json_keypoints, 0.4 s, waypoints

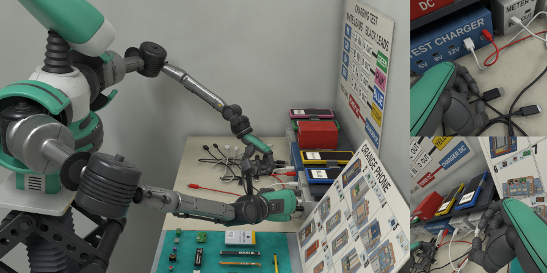R 587 -30 116, -4 96 -29, 100 3 -3, 6, tips 17 31 106, 18 62 108, 6 43 74, -10 40 66, -21 39 60. L 546 294 0, -10 -37 -93, -99 8 7, 5, tips 17 -31 107, 18 -60 106, 6 -43 74, -10 -40 66, -22 -39 59. Base. Camera 503 -1185 714, -8 93 -36, 100 8 -2
{"right": {"points": [591.9, -145.4, 149.9, 573.7, -30.9, 116.0, 600.0, -30.0, 115.1], "thumb": [17.5, 31.4, 106.4], "index": [18.4, 62.3, 107.6], "middle": [6.3, 43.3, 74.3], "ring": [-9.6, 40.1, 66.4], "little": [-20.8, 39.1, 59.7]}, "left": {"points": [557.4, 338.3, 111.5, 533.5, 295.4, 1.3, 558.2, 293.3, -0.5], "thumb": [17.2, -31.5, 106.6], "index": [18.4, -59.6, 106.0], "middle": [5.8, -43.2, 73.9], "ring": [-9.7, -39.9, 66.3], "little": [-21.6, -39.1, 59.1]}, "base": [0.0, 0.0, 0.000]}

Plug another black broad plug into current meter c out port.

{"right": {"points": [593.7, -144.4, 149.1, 575.4, -30.0, 115.2, 602.0, -29.1, 114.3], "index": [18.3, 62.4, 107.7], "middle": [6.2, 43.4, 74.9], "ring": [-9.7, 39.5, 66.0], "little": [-20.6, 39.1, 59.7]}, "left": {"points": [555.9, 339.1, 109.8, 535.2, 296.2, -0.8, 555.1, 294.5, -2.1], "thumb": [17.4, -33.1, 106.8], "index": [18.3, -60.6, 108.4], "middle": [5.8, -43.2, 74.7], "ring": [-10.7, -40.0, 66.0], "little": [-21.4, -39.1, 60.0]}}
